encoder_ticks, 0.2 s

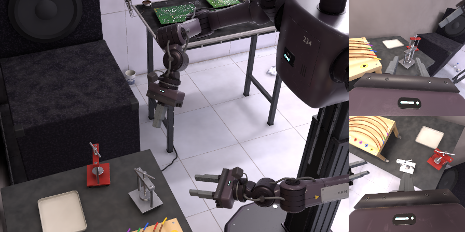R joints 50 42 -46 107 -75 -30 -78, 546 -98 273, 44 35 -83, 52 -85 -9, 0. L joints -16 27 -6 110 -30 -2 -153, 500 115 189, 72 -65 -25, -64 -76 11, 46. Torso joints 825. Camera 930 967 1269, -29 -70 -65, -93 37 2
2619,2525,1528,3269,1190,1709,1159,0,1862,2359,1977,3296,1705,2031,304,46,825

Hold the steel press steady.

2759,2422,1364,3126,1154,1711,1260,0,1882,2302,1905,3222,1792,2014,208,46,826
